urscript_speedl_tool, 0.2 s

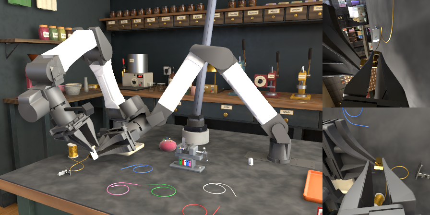R -192 250 774, 42 90 15, -46 35 -82, 22. L -200 285 800, -61 30 -73, 39 92 5, 10. Camera 1179, 0 18 98, 100 0 0

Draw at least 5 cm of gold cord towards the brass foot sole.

speedl(in_tool([-0.001, 0.004, 0.004, 0.00, 0.00, 0.00]), a=5) # right
rq_move(180) # right
speedl(in_tool([0.000, 0.000, 0.000, 0.00, 0.00, 0.00]), a=5) # left
rq_move(254) # left
